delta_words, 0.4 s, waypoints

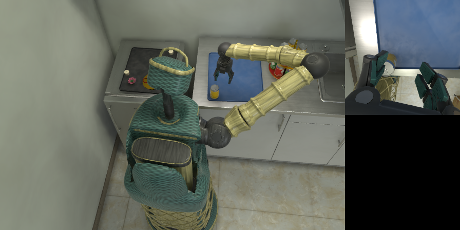R 196 1453 1207, 1 100 0, 93 -1 -36, 72. Base. Camera 1602, -6 83 55, 100 8 0

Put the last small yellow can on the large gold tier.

R left 50 down 15 near 25 ccw 3 tipleft 1 B500500500
